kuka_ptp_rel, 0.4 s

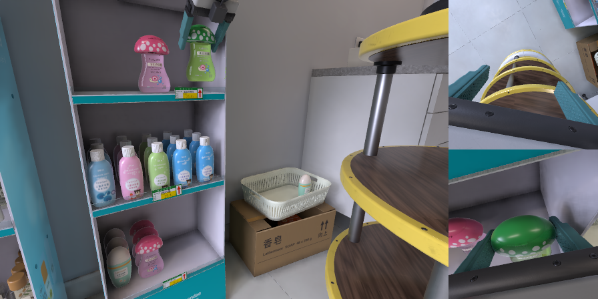R joints 18 38 30 122 73 -61 -43, 646 -244 929, 52 -53 -67, -71 -70 0, 86. L joints -20 -8 -5 134 -12 57 22, 361 119 1060, 0 0 -100, 0 -100 0, 110. Camera 412 405 824, 23 -93 -28, -97 -24 1

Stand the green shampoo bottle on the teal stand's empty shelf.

R: PTP_REL {A1 2.17, A2 4.00, A3 -1.95, A4 -4.79, A5 -3.75, A6 2.20, A7 -1.53}
R: GRIP(80.6)
